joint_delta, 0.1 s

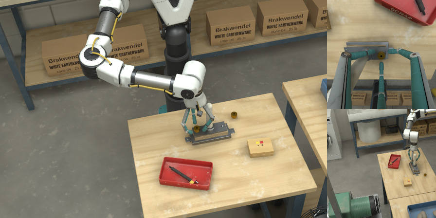R joints 78 33 -89 94 -101 84 6, 499 -63 63, 0 0 -100, -57 -82 0, 46, tips 0 -29 200, 25 15 199, -26 15 199. Torso joints 432. Camera 1693 -391 1519, -67 12 -73, 26 96 -8

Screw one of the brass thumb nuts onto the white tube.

R499500500499500500504499t500502500i499500500m501500500
